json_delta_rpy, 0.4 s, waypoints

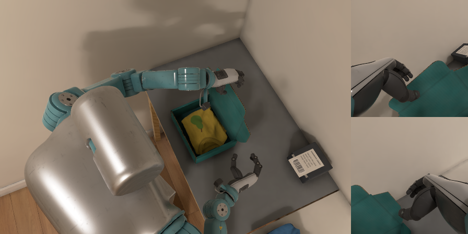R 436 -168 182, 70 67 -26, 69 -72 0, 45, tips 15 16 124, 21 76 125, 4 77 125. L 551 23 297, 32 -11 -94, -89 29 -34, 39, tips 15 -20 124, 21 -74 125, 4 -74 125. Base. Camera 15 -261 1254, 30 32 -90, 73 -69 0

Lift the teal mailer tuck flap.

{"right": {"position": {"x": 0.0, "y": -0.1, "z": -0.2}, "thumb": {"thumb_x": 0.1, "thumb_y": 0.0, "thumb_z": 0.0}, "middle": {"middle_x": 0.1, "middle_y": -0.4, "middle_z": -0.1}}, "left": {"position": {"x": -0.2, "y": -0.3, "z": -16.7}, "thumb": {"thumb_x": 0.1, "thumb_y": -0.5, "thumb_z": 0.0}, "index": {"index_x": 0.0, "index_y": 0.3, "index_z": 0.3}, "middle": {"middle_x": 0.0, "middle_y": 0.7, "middle_z": 0.0}}, "base": {"forward": 0.1, "left": 0.0, "turn_left": 0.0}}
